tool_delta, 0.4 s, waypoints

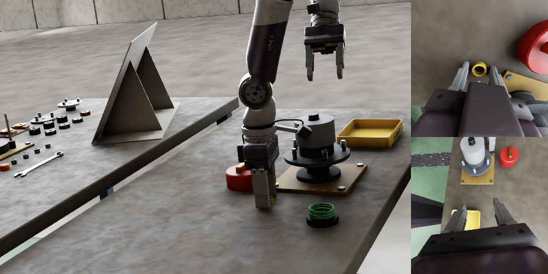R 248 333 1631, -17 77 -62, -96 0 27, 60. L 61 506 1308, -1 100 0, 31 1 95, 48. Base. Camera 520, -3 27 96, 99 12 0

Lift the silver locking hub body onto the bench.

R500500500 L501500486500500500500 B500500500
